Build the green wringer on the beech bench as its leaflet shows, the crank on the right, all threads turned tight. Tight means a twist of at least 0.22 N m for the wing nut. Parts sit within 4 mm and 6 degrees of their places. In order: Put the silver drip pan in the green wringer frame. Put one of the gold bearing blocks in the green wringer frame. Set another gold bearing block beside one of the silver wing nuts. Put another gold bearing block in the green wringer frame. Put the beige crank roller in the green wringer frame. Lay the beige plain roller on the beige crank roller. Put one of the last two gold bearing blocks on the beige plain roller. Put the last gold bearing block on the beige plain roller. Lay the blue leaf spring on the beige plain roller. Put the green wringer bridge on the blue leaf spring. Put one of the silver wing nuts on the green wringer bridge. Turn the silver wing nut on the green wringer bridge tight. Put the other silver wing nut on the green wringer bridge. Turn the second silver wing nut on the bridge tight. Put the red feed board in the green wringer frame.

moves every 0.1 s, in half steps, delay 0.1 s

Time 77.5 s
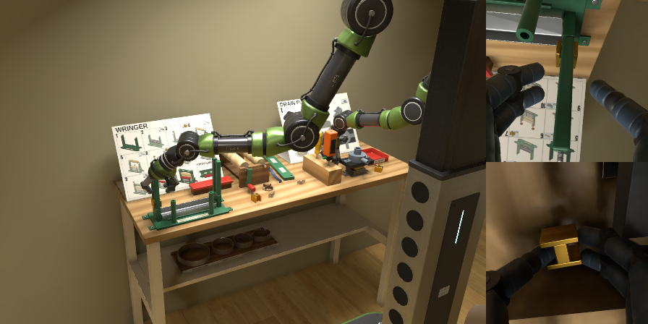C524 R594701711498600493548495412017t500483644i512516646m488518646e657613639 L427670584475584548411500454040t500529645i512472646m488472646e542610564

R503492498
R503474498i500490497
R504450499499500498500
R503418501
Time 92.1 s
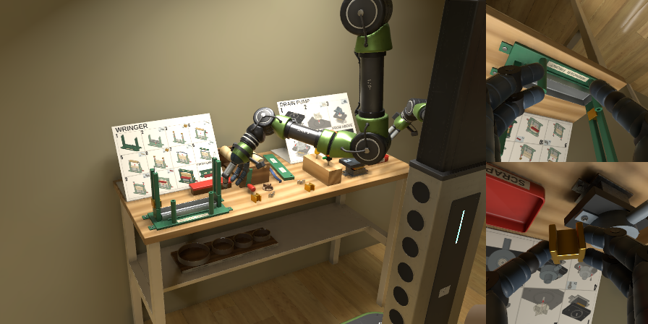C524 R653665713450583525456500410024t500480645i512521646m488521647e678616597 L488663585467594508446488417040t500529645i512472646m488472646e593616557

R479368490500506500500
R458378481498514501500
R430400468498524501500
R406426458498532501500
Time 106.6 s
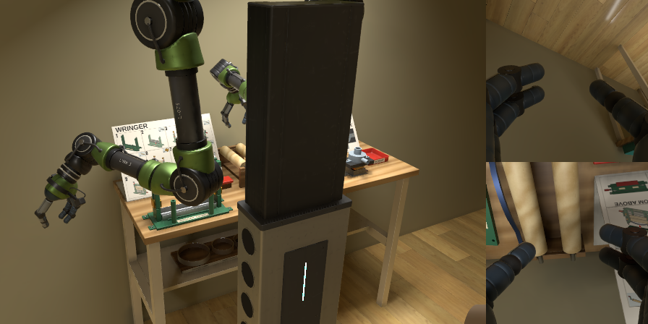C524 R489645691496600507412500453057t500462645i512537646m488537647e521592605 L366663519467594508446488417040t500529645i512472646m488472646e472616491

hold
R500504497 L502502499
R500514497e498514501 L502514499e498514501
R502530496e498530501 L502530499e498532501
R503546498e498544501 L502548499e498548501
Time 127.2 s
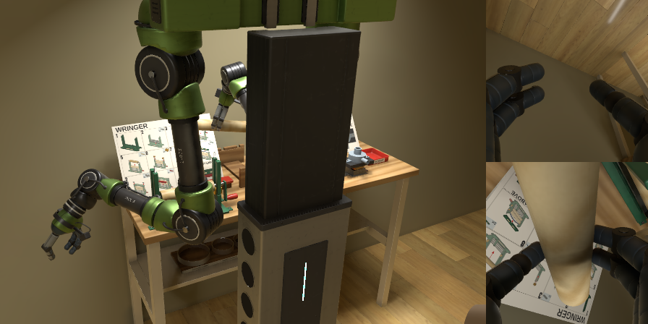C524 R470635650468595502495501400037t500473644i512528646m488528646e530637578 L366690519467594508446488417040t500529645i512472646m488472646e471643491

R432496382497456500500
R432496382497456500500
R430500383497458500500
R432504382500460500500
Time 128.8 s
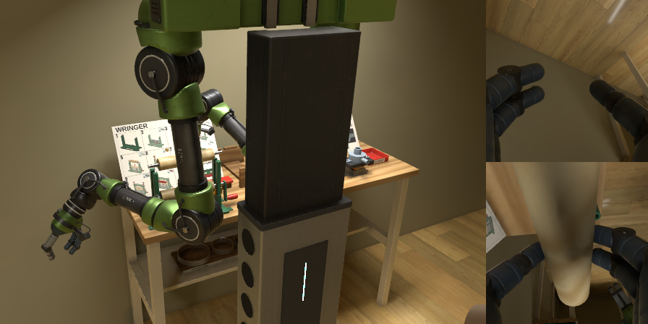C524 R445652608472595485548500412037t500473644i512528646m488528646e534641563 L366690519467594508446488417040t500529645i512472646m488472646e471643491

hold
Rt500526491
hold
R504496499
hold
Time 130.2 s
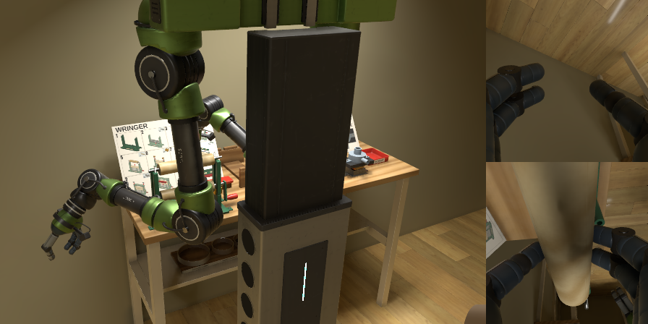C524 R445658608472595485547500412037t500473644i512527646m488527646e536642561 L366690519467594508446488417040t500529645i512472646m488472646e471643491

R502546499
R503560500
R504562499
R504556499
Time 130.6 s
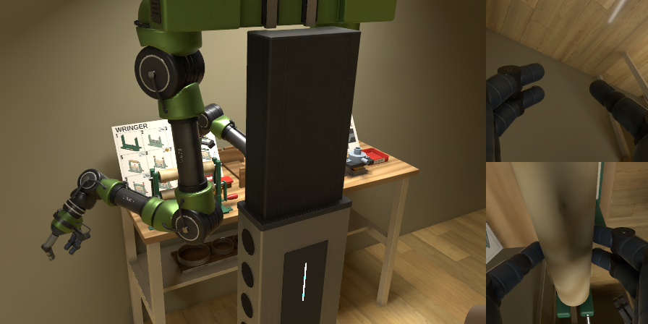C524 R445667608472595485547500412037t500473644i512527646m488527646e539643559 L366690519467594508446488417040t500529645i512472646m488472646e471643491

R503540498
R503524498
R502508499
hold
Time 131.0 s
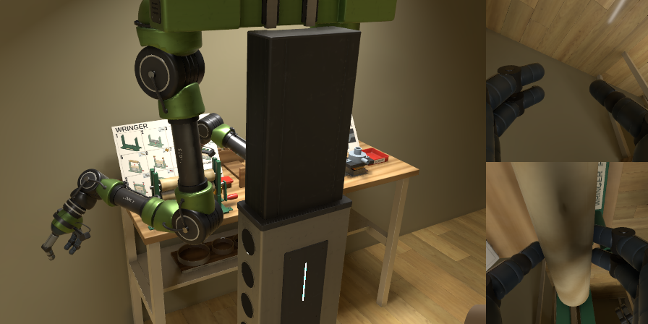C524 R445673608472595485547500412037t500473644i512527646m488527646e541643558 L366690519467594508446488417040t500529645i512472646m488472646e471643491

hold
R502500499t500520494i500482495m500482495
Rt500507499i500494499m500494499
Rt500499500i500501500m500501500
Rt500498500i500502500m500502500
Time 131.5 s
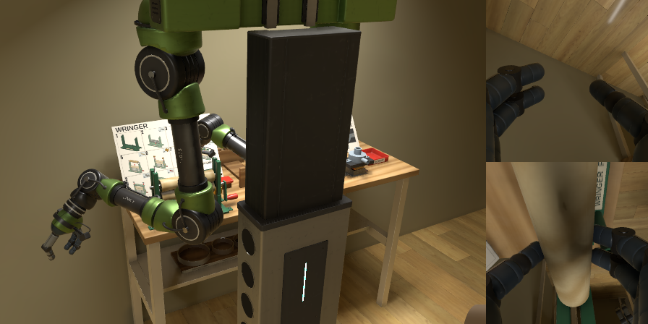C524 R445673608471595485547500412039t500472645i512528646m488528646e541643558 L366690519467594508446488417040t500529645i512472646m488472646e471643491

Rt500497500i500503500m500503500
Rt500497500i500504500m500504500
Rt500493500i500506500m500506500
hold
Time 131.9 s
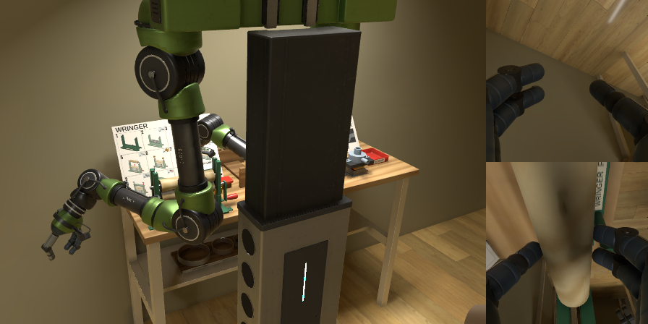C524 R445673608472595485547500412046t500469645i512531646m488532646e541643558 L366690519467594508446488417040t500529645i512472646m488472646e471643491

hold
hold
R502496499
R502488499
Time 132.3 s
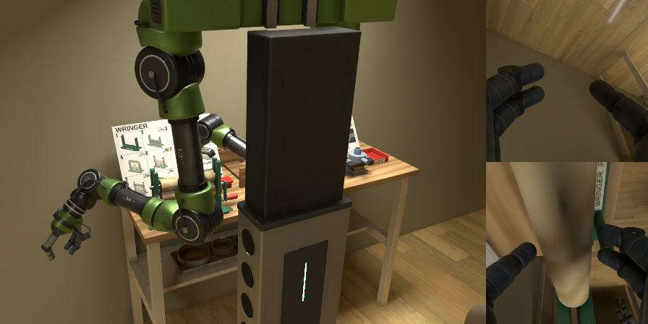C524 R445673608472595485547500412055t500463645i512535646m488535646e541643558 L366690519467594508446488417040t500529645i512472646m488472646e471643491

R502478499
R503460498
R504442499
R508416504
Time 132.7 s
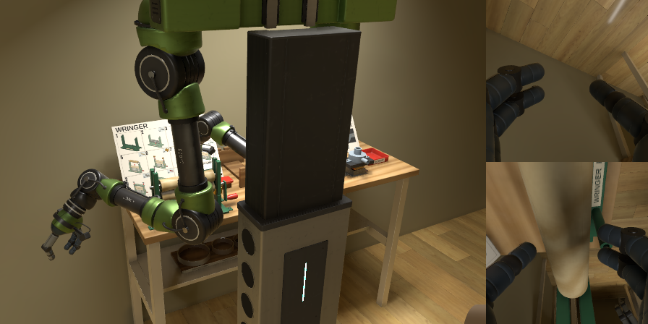C524 R445668608472595485547501412055t500463645i512535646m488536646e540643559 L366690519467594508446488417040t500529645i512472646m488472646e471643491

R515400514500502500500
R535402539504512502500
R556414563508522501500
R574430582513532501500
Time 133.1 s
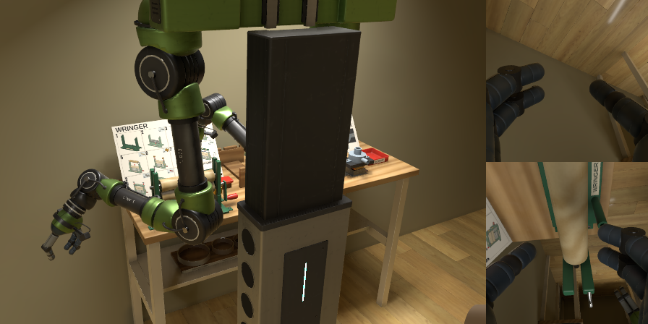C524 R450652614470595489542503409055t500463645i512535646m488536646e537642562 L366690519467594508446488417040t500529645i512472646m488472646e471643491

R580436590516538501500
R582446594517540500500
R585452597519542499500
R586462599520544498500
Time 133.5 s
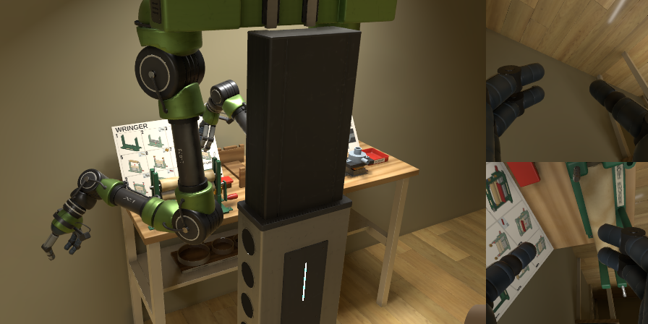C524 R463642630469595504521511403055t500463645i512535646m488536646e537642565 L366690519467594508446488417040t500529645i512472646m488472646e471643491

R587470600519546496500
R587480600519544496500
R587488600518542495500
R580496593515536494500
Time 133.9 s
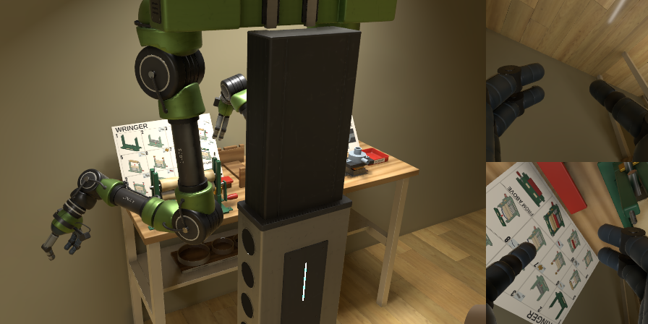C524 R477638648473594522496522402055t500463645i512535646m488536646e538641568 L366690519467594508446488417040t500529645i512472646m488472646e471643491

R570498583514530495500
R555500564509522496500
R542500546508516497500
R527500528
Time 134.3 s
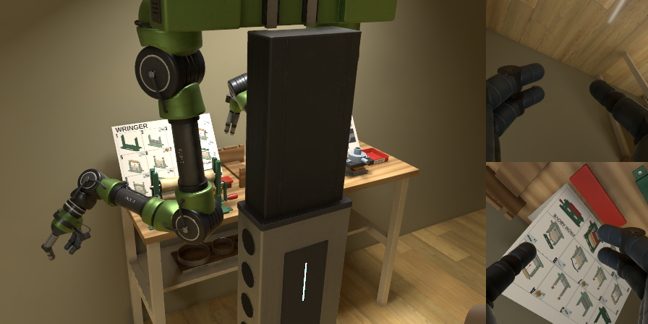C524 R487638660479593531483527405055t500463645i512535646m488536646e539641571 L366690519467594508446488417040t500529645i512472646m488472646e471643491

hold
R505498504502502499500
R502498499
hold
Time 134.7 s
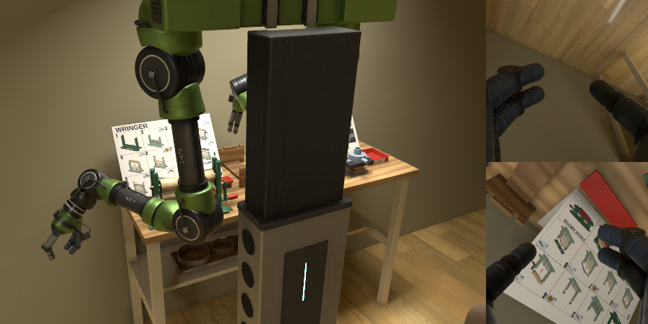C524 R489638662481593532481529406055t500463645i512535646m488536646e539641571 L366690519467594508446488417040t500529645i512472646m488472646e471643491

hold
hold
hold
R500500497
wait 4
B500497500
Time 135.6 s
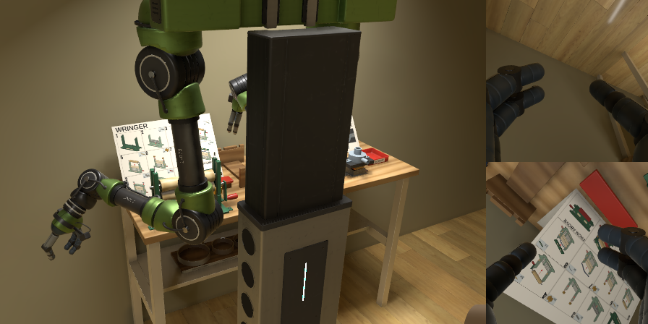C524 R488639662481593532481529406055t500463645i512535646m488536646e539641571 L366690519467594508446488417040t500529645i512472646m488472646e471643491

B500491500
B500484500
B500478500
B500472500
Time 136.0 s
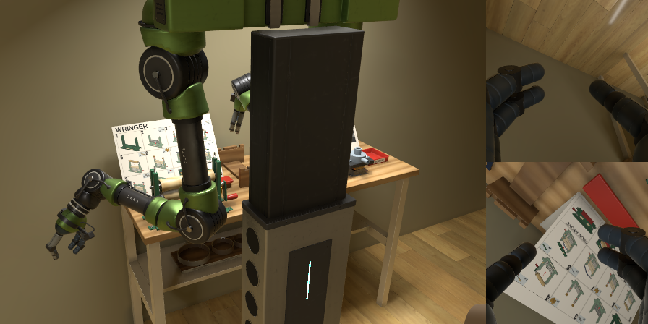C524 R493638665481593532481529406055t500463645i512535646m488536646e544641574 L371690522467594508446488417040t500529645i512472646m488472646e477643494

B500466500
B500460500
B500455500
B500450500
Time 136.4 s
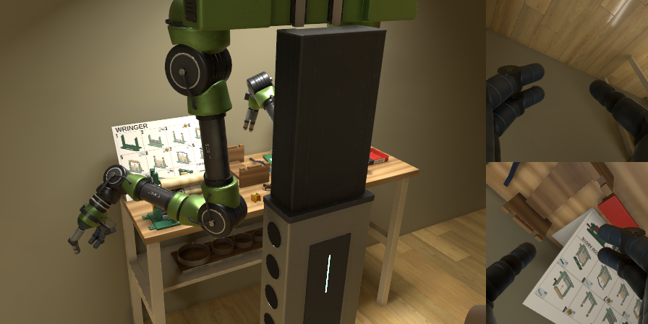C524 R508638673481593532481529406055t500463645i512535646m488536646e559641582 L386690530467594508446488417040t500529645i512472646m488472646e491643501

B500445500
B500441500
B500438500
B500435500
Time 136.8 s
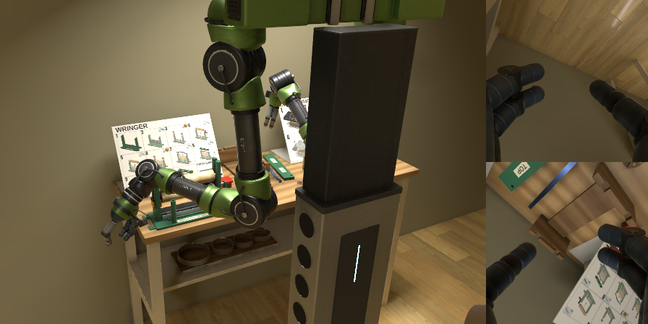C524 R530639685481593532481529406055t500463645i512535646m488536646e581641594 L408690542467594508446488417040t500529645i512472646m488472646e513643513

B500432500
B500429501
B500428501
B500427500
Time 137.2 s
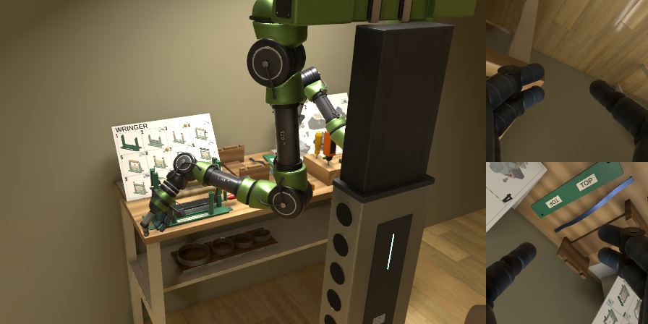C524 R556639699481593532481529406055t500463645i512535646m488536646e607641608 L434690556467594508446488417040t500529645i512472646m488472646e540643528

B500427500
B500427500
B500428500
B500430500
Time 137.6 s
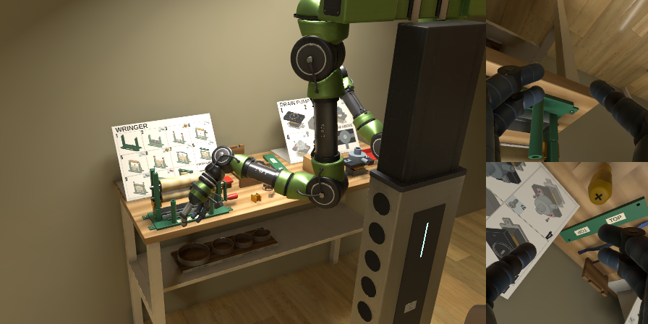C524 R584639714481593532481529406055t500463645i512535646m488536646e635641623 L462690571467594508446488417040t500529645i512472646m488472646e567643543

B500432500
B500434500
B500437500
B500441500
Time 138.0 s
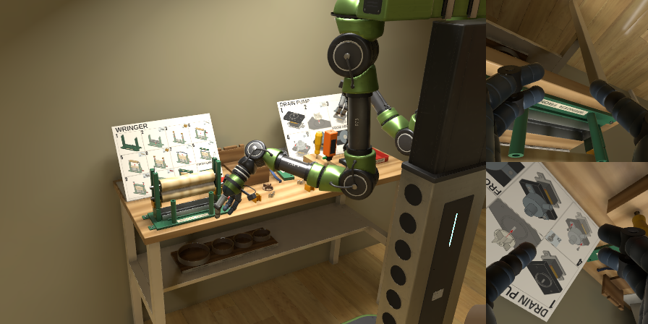C524 R609639728481593532481529406055t500463645i512535646m488536646e660641637 L487690585467594508446488417040t500529645i512472646m488472646e592643556

B500445500
B500449500
B500454500
B500459500
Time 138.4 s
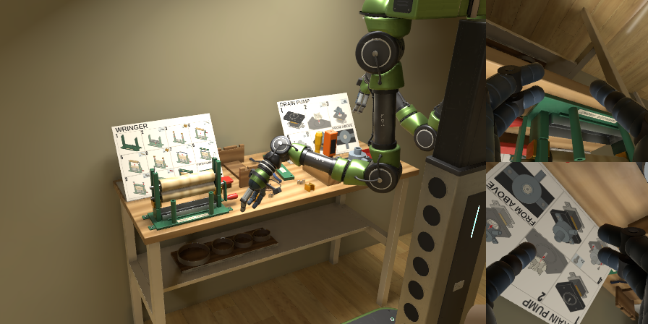C524 R629639738481593532481529406055t500463645i512535646m488536646e680641647 L507690595467594508446488417040t500529645i512472646m488472646e612643567

B500465500
B500471500
B500478500
B500484500
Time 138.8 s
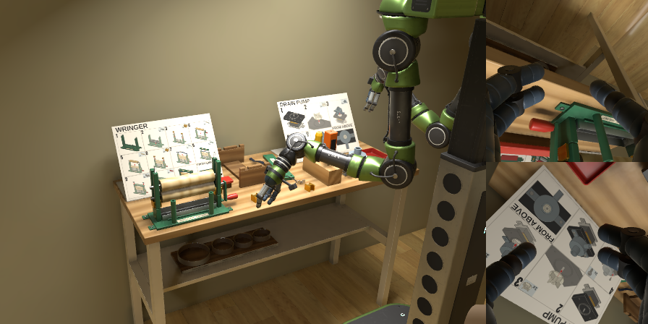C524 R641639745480593532481529406055t500463645i512535646m488536646e691641653 L519690602467594508446488417040t500529645i512472646m488472646e623643573

B500490500
hold
hold
L500500500t500501500i500499500m500498500
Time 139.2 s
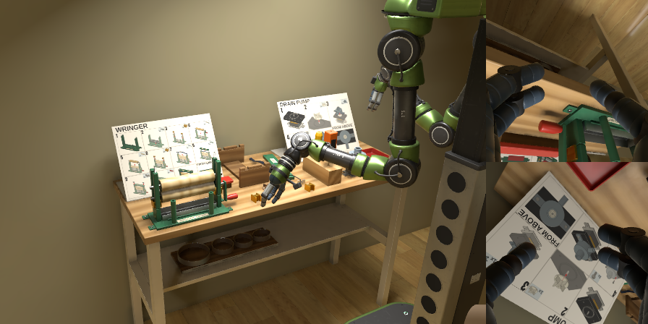C524 R643639746481593532481529406055t500463645i512535646m488536646e693641655 L521690603467594508446488417040t500529645i512472646m488472646e626643574

L514498512502502499500
L529494531500506497500
L548492552499510496500
L561490567501512494500
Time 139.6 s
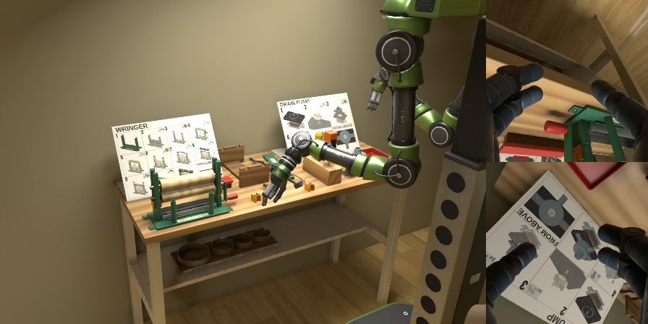C524 R642639745481593532481529406055t500463645i512535646m488536646e693641654 L524690607468594509444489418042t500530645i512471646m488471646e626643573

L570490580500516493500
L577490586500518490500
L580490591499520488500
L581490592501522487500
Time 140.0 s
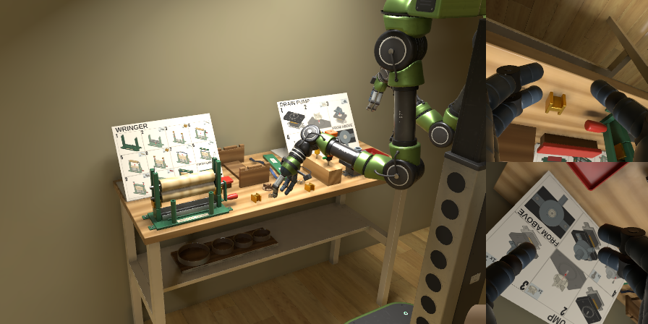C524 R642639745481593532481529406055t500463645i512535646m488536646e693641655 L536688621473596511436491424043t500530645i512471646m488470646e625643569

L582488594501522487500
L582488594501522487500
L582488594499522488500
L581488595499522488500
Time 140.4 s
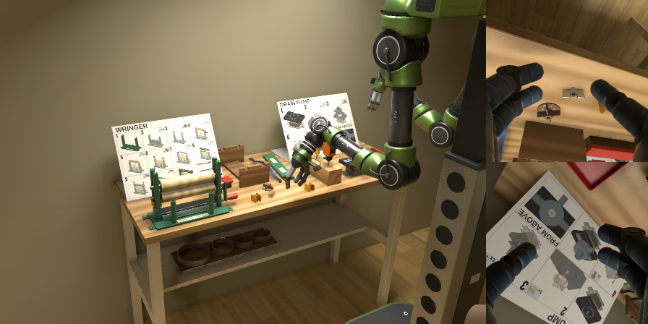C524 R642639745481593532481529406055t500463645i512535646m488536646e693641655 L550686637481597514426495433043t500530645i512471646m488470646e620644569

L578490592499520488500
L576490588499518488500
L568494577499514491500
L557496565500512493500
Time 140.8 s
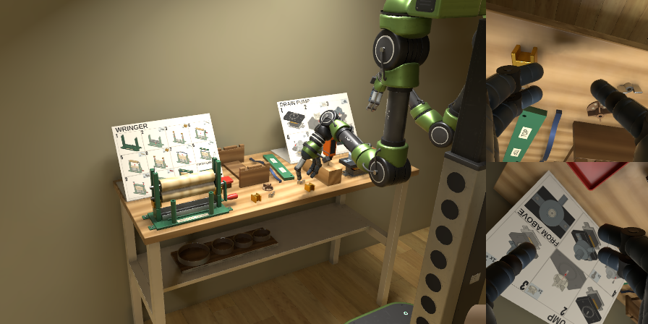C524 R642639746481593532481529406055t500463645i512535646m488536646e693641655 L562685652488598514419499441043t500530645i512471646m488470646e614644575

L540504547
L526512531
L513516518
L506514508
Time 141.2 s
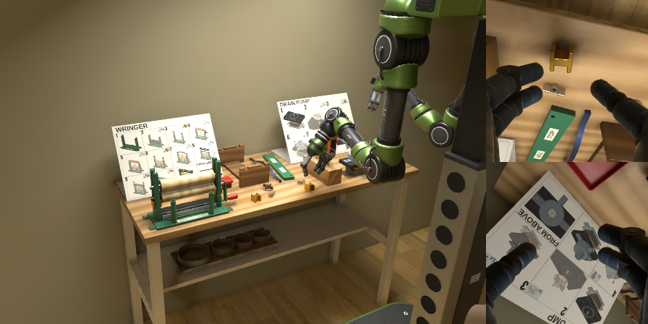C524 R642639746481593532481529406055t500463645i512535646m488536646e693641654 L568687659490598514418500443043t500530645i512471646m488470646e613645579

L501508502
hold
hold
hold
L502518503
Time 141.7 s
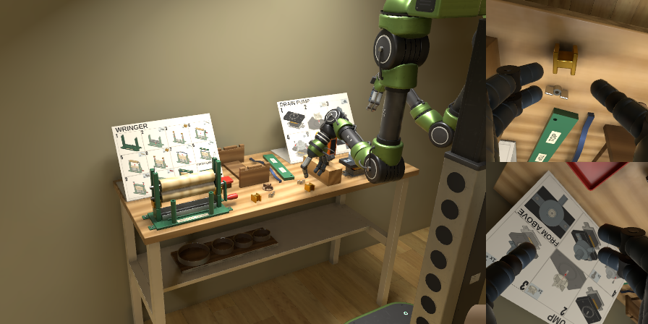C524 R642639745481593532481529406055t500463645i512535646m488536646e693641654 L568688660490598515418500443043t500530645i512471646m488470646e613645579

L500538507498500501500
L500556510
L497564509
L496556508
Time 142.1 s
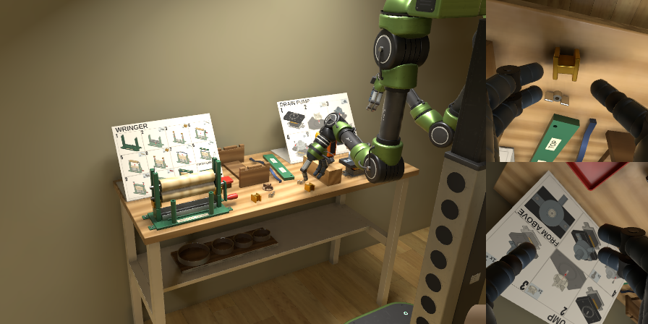C524 R642639745481593532481529406055t500463645i512535646m488536646e693641654 L567694661490599514418500443043t500530645i512471646m488470646e612645581

L496542505
L498524501
hold
hold
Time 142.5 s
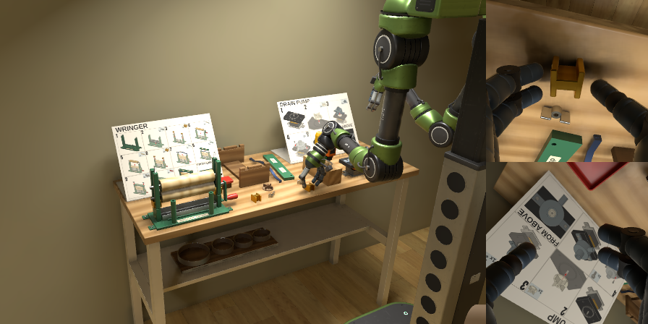C524 R642639746481593532481529406055t500463645i512535646m488536646e693641654 L567701662490599514418500443043t500530645i512471646m488470646e612645581

hold
hold
Lt500492500i500507500m500508500
L502498499t500489500i500511500m500511500
Lt500489500i500511500m500511500
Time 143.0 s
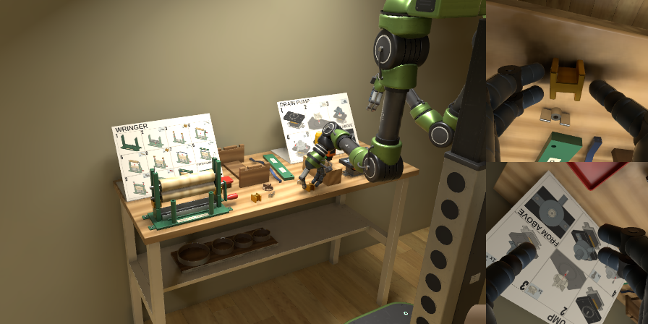C524 R642639746481593532481529406055t500463645i512535646m488536646e693641654 L567701662490599514418500443032t500524645i512476646m488476646e612645581

Lt500499500i500500501m500501500
Lt500496498i500502499m500502499
Lt500490496i500507497m500507497
Lt500486495i500510497m500510497
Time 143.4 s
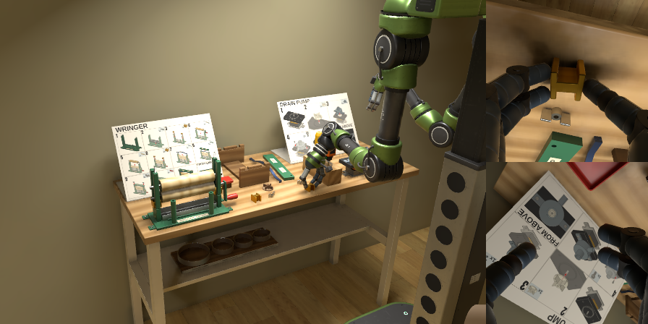C524 R642639746481593532481529406055t500463645i512535646m488536646e693641654 L567701662490599514418500443026t500521645i512478646m488478646e612645581

Li500510497m500510497
Lt500487496i500511497m500511497
hold
L502492499
L502482499502500499500
L498468497
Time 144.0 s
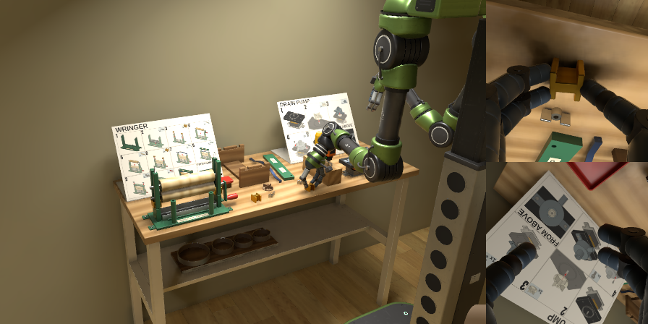C524 R642639746481593532481529406055t500463645i512535646m488536646e693641654 L567701662490599514418500443024t500520644i512479646m488479646e612645581

L491452494
L471442486
L444436476500502500500
L417434465
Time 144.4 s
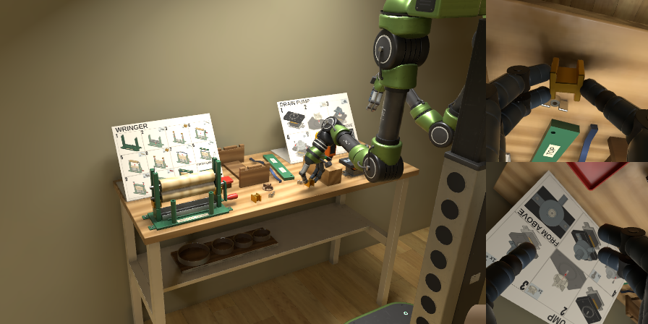C524 R642639746481593532481529406055t500463645i512535646m488536646e693641654 L564693661491598515417501443024t500520644i512479646m488479646e612645581

L400436458500504500500
L390436454
L388438451500504503500
L386436452500504503500
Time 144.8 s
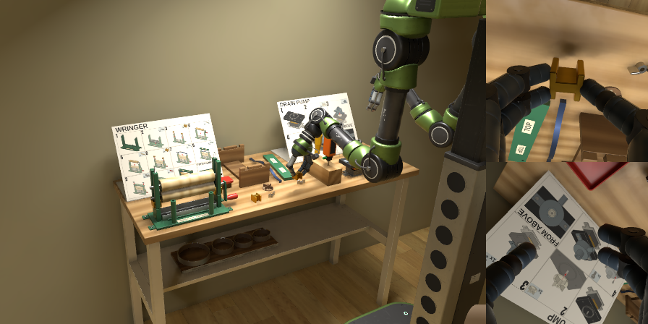C524 R642639745481593532481529406055t500463645i512535646m488536646e693641654 L548683654492599515416501445024t500520644i512479646m488479646e611645583

L386436452500504503500
L386436452498504501500
L386436452500504503500
L386436452501504502500
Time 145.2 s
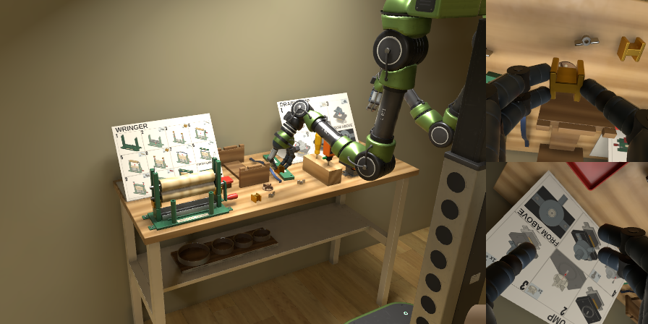C524 R642639745481593532481529406055t500463645i512535646m488536646e693641654 L528673646492599515415501447024t500520644i512479646m488479646e604644589

L388438451501504502500
L387438450498504501500
L388436451498504501500
L388436451498504501500
